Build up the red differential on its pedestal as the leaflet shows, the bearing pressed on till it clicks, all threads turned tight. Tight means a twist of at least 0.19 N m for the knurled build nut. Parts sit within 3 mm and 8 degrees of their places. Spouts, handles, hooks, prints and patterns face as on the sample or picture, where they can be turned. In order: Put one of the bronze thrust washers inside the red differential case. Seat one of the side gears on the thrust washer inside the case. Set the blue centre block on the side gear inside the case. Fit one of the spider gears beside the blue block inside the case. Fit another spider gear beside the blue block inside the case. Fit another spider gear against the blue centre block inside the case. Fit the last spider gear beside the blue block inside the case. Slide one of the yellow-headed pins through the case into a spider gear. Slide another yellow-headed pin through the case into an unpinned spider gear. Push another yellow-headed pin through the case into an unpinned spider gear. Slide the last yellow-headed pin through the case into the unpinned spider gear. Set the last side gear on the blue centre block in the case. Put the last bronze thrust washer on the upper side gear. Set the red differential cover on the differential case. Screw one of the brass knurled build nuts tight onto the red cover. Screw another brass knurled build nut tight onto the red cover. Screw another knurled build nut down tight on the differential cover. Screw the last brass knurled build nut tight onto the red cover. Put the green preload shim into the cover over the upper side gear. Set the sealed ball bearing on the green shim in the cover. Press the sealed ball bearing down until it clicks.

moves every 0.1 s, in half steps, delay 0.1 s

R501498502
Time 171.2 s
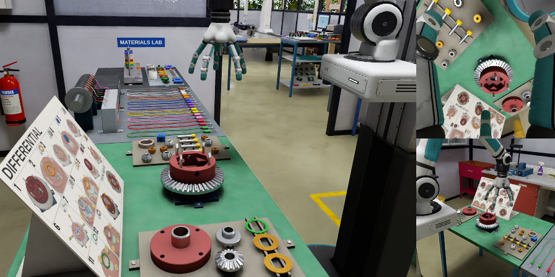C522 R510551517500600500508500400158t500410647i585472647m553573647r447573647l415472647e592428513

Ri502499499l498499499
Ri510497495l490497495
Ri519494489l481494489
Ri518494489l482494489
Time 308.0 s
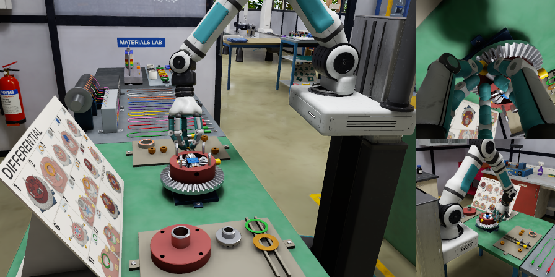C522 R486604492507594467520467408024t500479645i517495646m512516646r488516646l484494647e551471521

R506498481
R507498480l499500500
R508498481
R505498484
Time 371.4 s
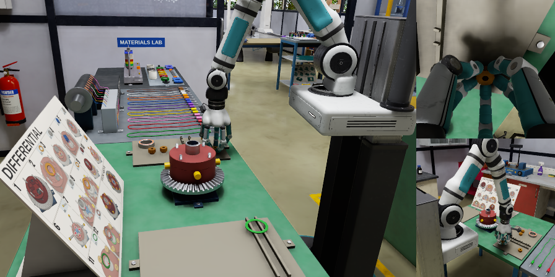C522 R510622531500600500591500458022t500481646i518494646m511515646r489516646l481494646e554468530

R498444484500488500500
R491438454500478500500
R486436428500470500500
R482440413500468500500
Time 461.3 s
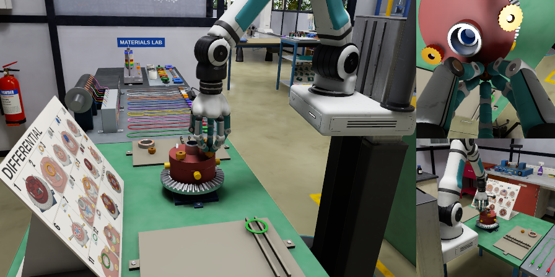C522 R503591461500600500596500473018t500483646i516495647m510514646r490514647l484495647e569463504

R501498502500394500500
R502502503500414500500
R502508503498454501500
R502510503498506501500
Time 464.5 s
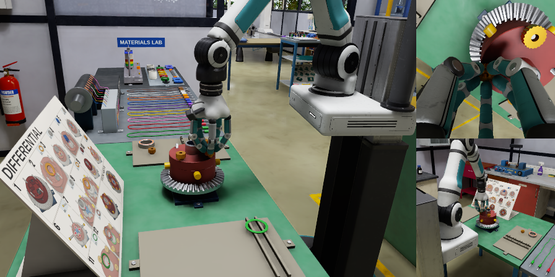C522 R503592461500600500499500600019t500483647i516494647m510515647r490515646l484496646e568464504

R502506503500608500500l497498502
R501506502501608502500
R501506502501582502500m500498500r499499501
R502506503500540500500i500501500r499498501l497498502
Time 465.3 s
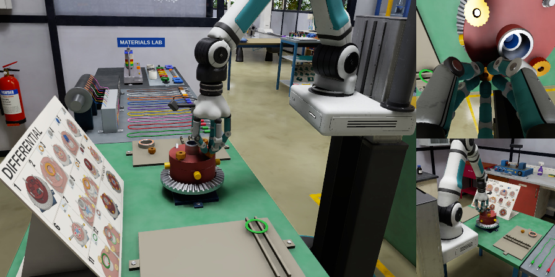C522 R503592461500600499575500566019t500483647i517495647m510515647r490514647l484495647e569463504

R501494502m500498499r499499499
R501490502500474500500l497498502
R501492502500434500500r499500499l499499500
R502496503501406502500m500501500r500501500l501501499
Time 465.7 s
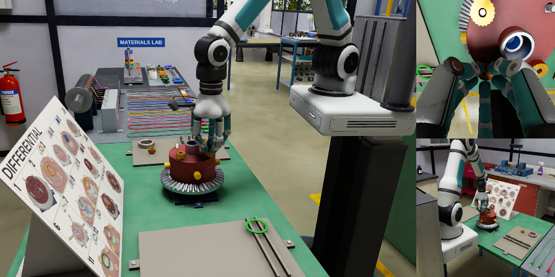C522 R503591461500600500565500576018t500483647i517495647m510513646r489512646l481493648e569463504

R502498503501396502500i500499500l502501498
R501498502500394500500
R501498502499394498500
R501498502500394500500
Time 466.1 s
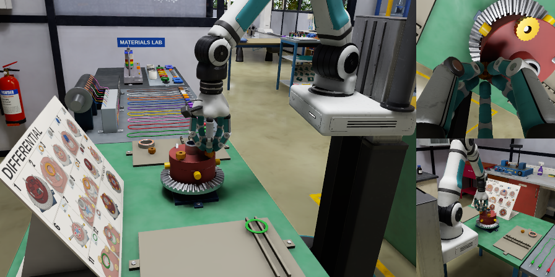C522 R503591461500600500495500600018t500483647i517495647m510514646r489513646l483494646e569463504

R502498503500394500500
R502498503500394500500
R501498502500394500500
R501498502500394500500
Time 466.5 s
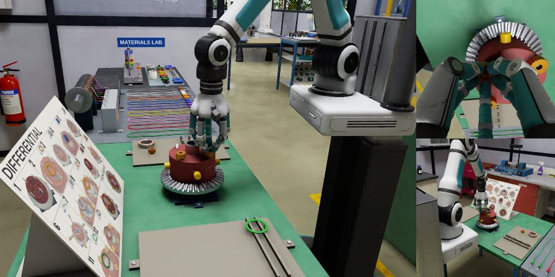C522 R503591461500600500426500568018t500483647i517495647m510514646r489513646l483494646e569463504

R501500502500394500500
R502500503499394498500
R502498503499394498500
R501498502500394500500
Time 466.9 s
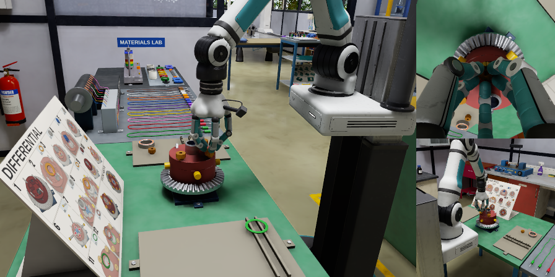C522 R503591461500600500400500496018t500483647i517495647m510514646r489513646l483494646e569463504

R501498502498394501500
R501498502500394500500
R502498503500394500500
R501498502500394500500
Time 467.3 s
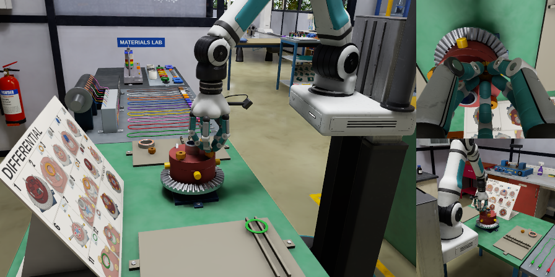C522 R503591461500600500431500427018t500483647i517495647m510514646r489513646l483494646e569463504

R501498502500394500500
R501498502500394500500
R502500503500394500500
R502500503498396501500
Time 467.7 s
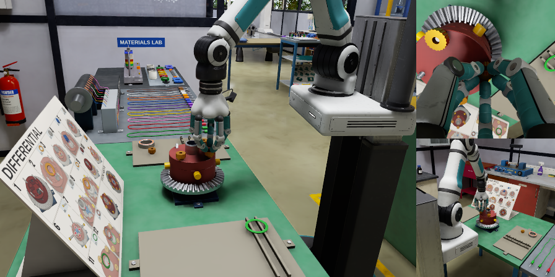C522 R503591461500600500502500400018t500483647i517495647m510514646r489513646l483494646e569463504

R502498503498396501500
R501498502500394500500
R501498502500394500500
R503498500500394500500
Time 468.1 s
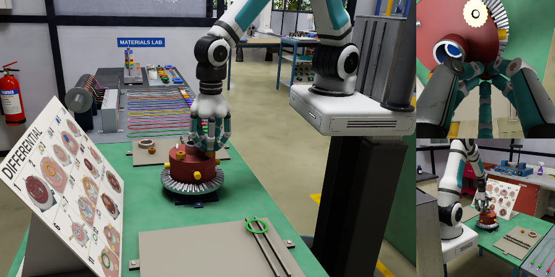C522 R503591461500600500571500430018t500483647i517495647m510514646r489513646l483494646e569463504

R502498503500394500500
R502498503500394500500
R501498502498394501500
R501498502498396501500
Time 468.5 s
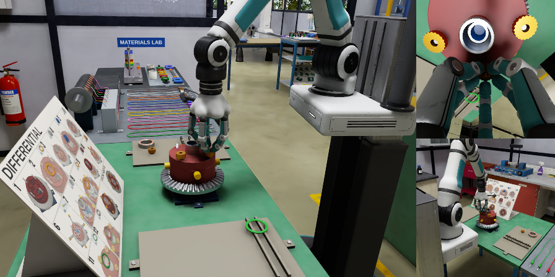C522 R503591461500600500600500500018t500483647i517495647m510514646r489513646l483494646e569463504

R502504503500428500500
R502510503500474500500
R501510502500530500500
R501508502500576500500
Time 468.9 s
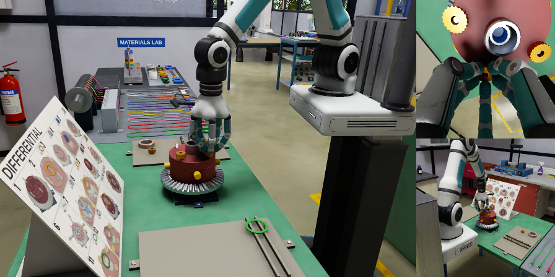C522 R503592461500600500593500538018t500483647i517494647m510514646r490513646l484495646e569463504

R501506502500600500500r500501501l500500501
R501506502500608500500
R501506502500610500500m499500500l499500501
R502506503500608500500i499501500
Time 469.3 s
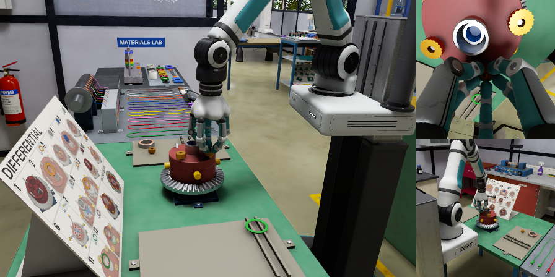C522 R503592461500600499595500469018t500483646i517494647m511514646r491514646l485495646e568464504

R502506503500608500500r498501501l498499501
R502506503502608499500r498501502
R501506502502608499500m498500501
R501508502500608500500r498501502l498499502
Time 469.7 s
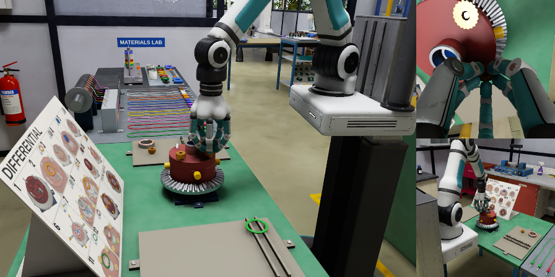C522 R503592461500600500546500411018t500483646i517494647m511514647r491514646l484495646e568464504

R502508503500610500500m498500500
R502508503500610500500m498501500r497501502
R500508503502608499500i499501499
R500508503502608499500r497502501
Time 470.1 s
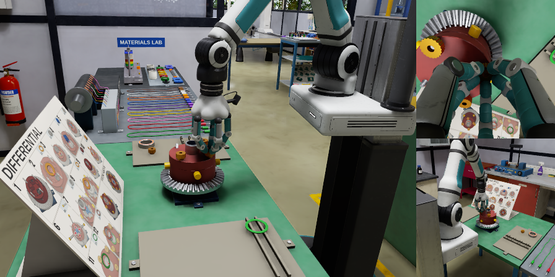C522 R503592461499600500470499405018t500483647i517494647m510513647r491513646l484495647e569463504

R502508503500608500500m498501499
R502508503500608500500
R501508504499608498500r497503502
R500506503499608498500l497500501
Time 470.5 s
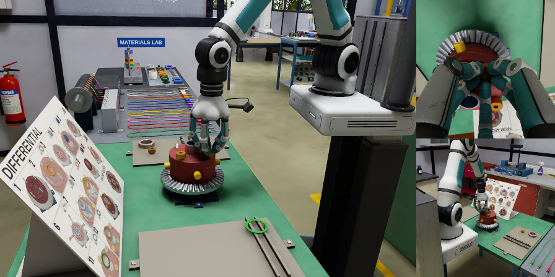C522 R503592461500600500412500452018t500483647i516495646m510514646r490513646l484495647e569464503

R501506502500610500500i499501500
R501506502500610500500
R501506504500608500500i499501500
R501506504500608500500
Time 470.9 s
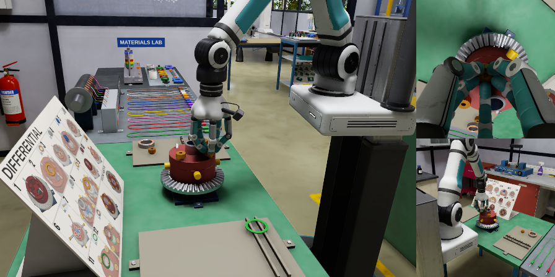C522 R503592461500600500404500528020t500483646i516495647m509514646r488515648l483495647e568464503

R502506503500608500500r501499500
R502506503500608500500r502499499
R502506503500608500500m500500501r503498499
R502506503500610500500t500500501
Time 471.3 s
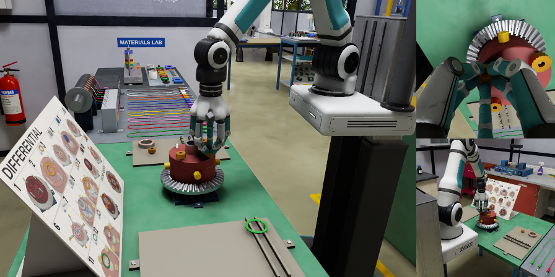C522 R503592461500600500451500587020t500483646i516495647m509514646r488515648l483495647e568464503

R502506503500610500500r503498499l499499501
R502506503500608500500r503497498
R502506503500608500500l499499500
R502506503500608500500
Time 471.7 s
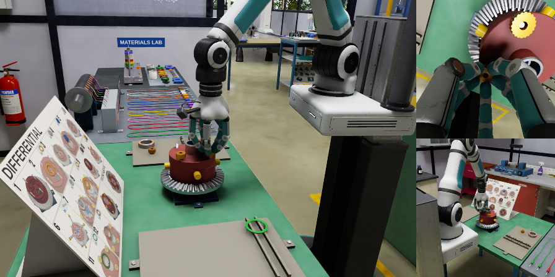C522 R503592461500600500526500596019t500483647i516495647m510514647r489515648l483495647e568464503

R502506503501602502500r503497498
R502506503501566502500t500499500r503497498l499498501
R501506502500526500500m500500499r503496497l499498501
Ri500500499
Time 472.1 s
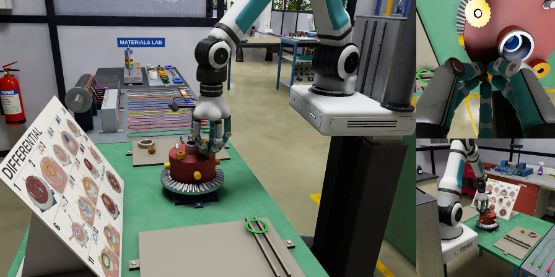C522 R503592461500600500574500567019t500483647i516495647m510514647r489515647l483495646e568464503

hold
R501504502
R502496503i500500501
R502490503500494500500
R501490502500458500500t500500499r503497498
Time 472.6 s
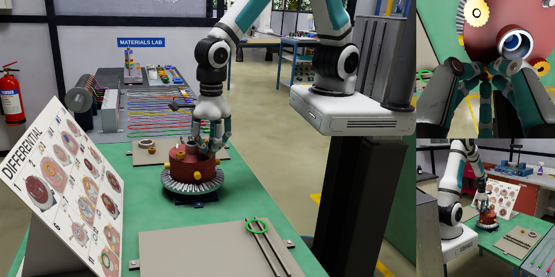C522 R503592461500600500574500567018t500482647i517495647m510514646r491513645l483494647e568464504

R501492502500420500500r500500501l501501500
R501496502500400500500r498502502
R501498502500394500500t500500501
R502498503500394500500t500500501
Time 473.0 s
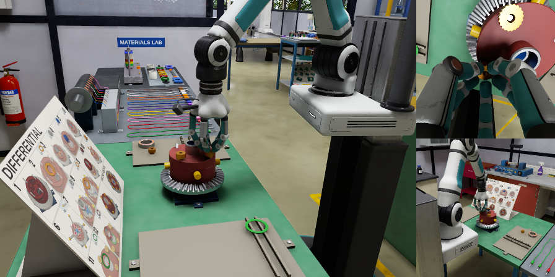C522 R503591461500600500526500597018t500483646i516495647m510514646r491513646l483494647e569463504

R502498503500394500500
R502498503500394500500
R501500502500394500500
R501500502499394498500
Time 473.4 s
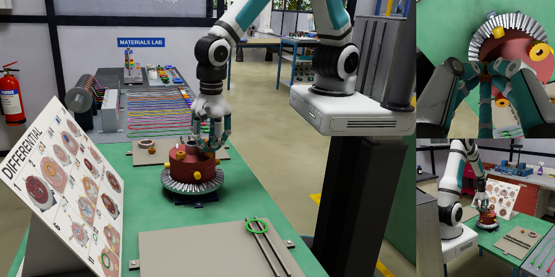C522 R503591461500600500450500587018t500483647i516495647m510514646r490513647l484495647e569463504

R501498502499394498500
R501498502498394501500
R502498503498394501500
R502498503500394500500
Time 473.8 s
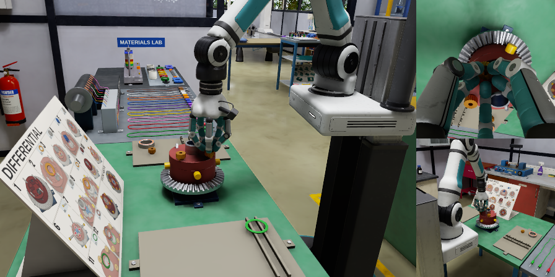C522 R503591461500600500404500527018t500483647i516495647m510514646r490513647l484495647e569463504

R501498502500396500500
R501500502500396500500
R501500502500394500500
R501498502500394500500
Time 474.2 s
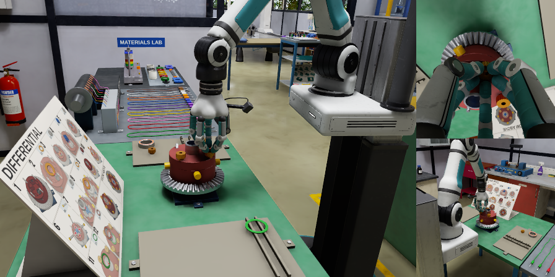C522 R503591461500600500412500452018t500483647i516495647m510514646r490513647l484495647e569463504

R502498503500394500500
R504498502500394500500
R502498503500394500500
R501498502500394500500
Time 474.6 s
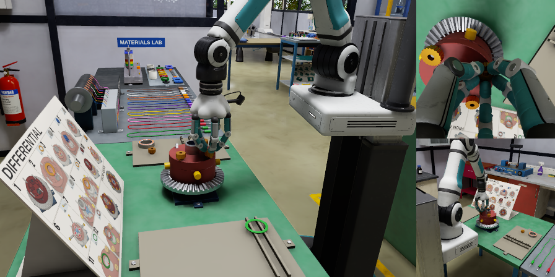C522 R503591461500600500471500404018t500483647i516495647m510514646r490513647l484495647e569463504

R501498502498394501500
R503498500498394501500
R502498503500394500500
R501498502500394500500
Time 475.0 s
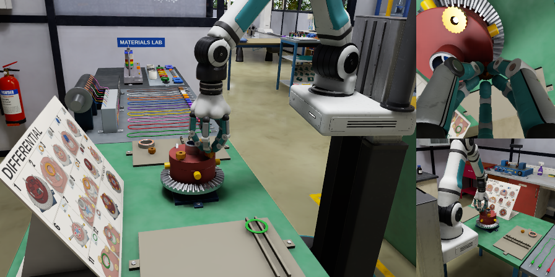C522 R503591461500600500547500412018t500483647i516495647m510514646r490513647l484495647e569463504

R501498502500394500500
R502498503500394500500
R502498503500394500500
R501498502498394501500
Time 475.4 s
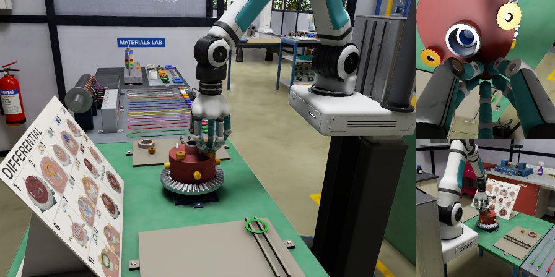C522 R503591461501600500595500470018t500483647i516495647m510514646r490513647l484495647e569463504

R501500502498394501500
R502502503500408500500
R502506503500446500500
R501510502500494500500
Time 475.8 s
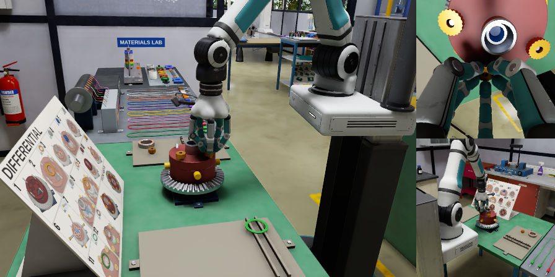C522 R503592461500600500592500538018t500483647i516495647m510514646r490513647l484494647e569463504

R501508502500550500500
R501508502500590500500r499501501
R501508502500606500500i500500499l499500500
R502508503501608502500
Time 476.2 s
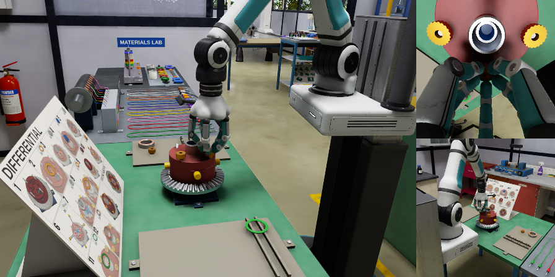C522 R503592461500600500600500499018t500483647i517495647m510514646r491514646l485495646e568464503

R502508503501608502500
R502508503500608500500m500500501l498500501
R501506504500608500500t500501499r497501502
R501506504500610500500i499501500
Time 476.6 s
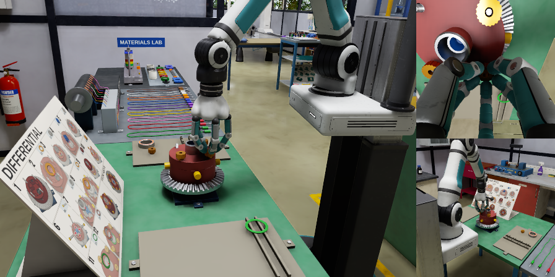C522 R503592461500600499571500430018t500483647i517494646m510514646r491513646l484495646e568464504

R501508502500610500500r497501502
R501508502502608499500
R502506503502608499500r496502503
R502508503500608500500
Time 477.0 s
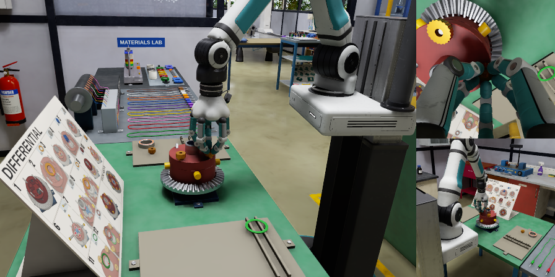C522 R503592461500600500501500400017t500483646i517494647m510514647r491513646l483495647e568464503

R502508503500608500500i498501500
R502508503500608500500r495503503
R502508503502610499500
R502508503499610498500
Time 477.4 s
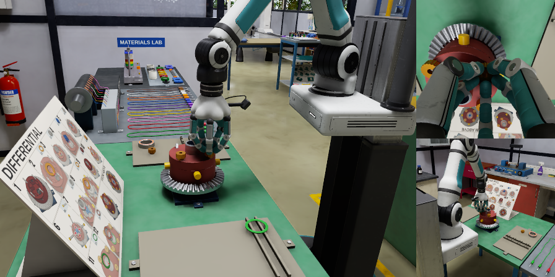C522 R503592461499600500431499428017t500483646i516494647m510514647r491513646l483494647e569464504

R501508504499608498500
R501508504499608498500t500501500r495504503
R502508503502608499500i499502499l500501500
R502508503502608499500r495505503
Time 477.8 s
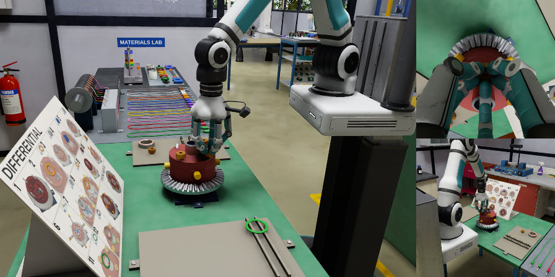C522 R503592461500600500400500497017t500483646i516494647m510514647r490513646l483494647e568464504

R502508503500610500500l501501500
R502508503499610498500
R502508503499608498500
R502508503500608500500l501500499
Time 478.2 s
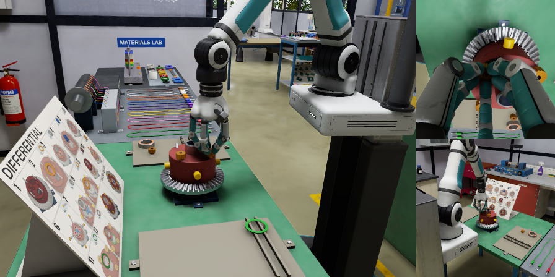C522 R503592461500600500427500568018t500483647i516495647m510514647r490513646l483495647e568464503

R502508503500608500500i500501499m500500499
R502508503498610501500r494505504
R502506503498610501500
R502504503500608500500t500499500r500499500l502497500
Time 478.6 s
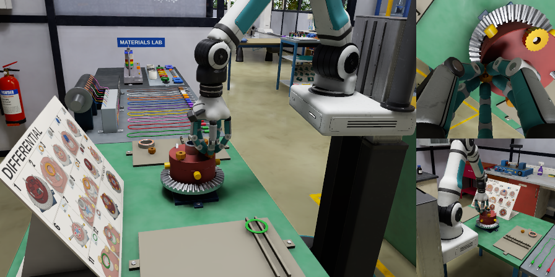C522 R503593461500600500496500600022t500483646i515494646m512513646r486517649l483498646e568464503

R501506504500608500500r504497497
R501506504500610500500t500499501i501503501m497501500r504496497l502497500
R502504503500590500500r503497498l502496500
R502504503500550500500m496502501r502497498
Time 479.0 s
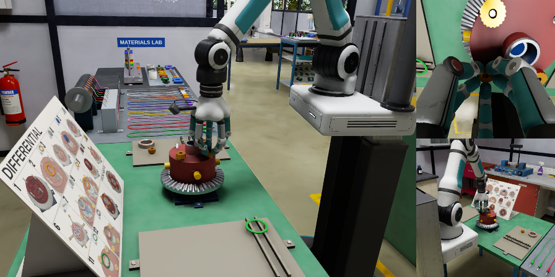C522 R503593461500600500566500575021t500482647i516493646m512513646r488516648l483497646e568464503

Rr502496498l503495500
Rt500502499i501504500m496502500
Rm495502500r502496498l503495500
R501502502500496500500t500499499i504503500m497505500r500498498l500494500
